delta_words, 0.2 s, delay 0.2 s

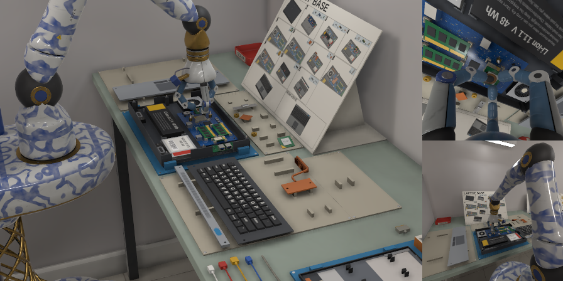R -55 802 1722, 0 100 0, -33 0 94, 21, tips 0 -19 132, 16 10 133, -16 9 132. Base. Camera 832, -1 46 89, 100 3 0

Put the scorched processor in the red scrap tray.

R right 10 up 32 away 66 cw 6 close 15t500503498i495497497m504498498
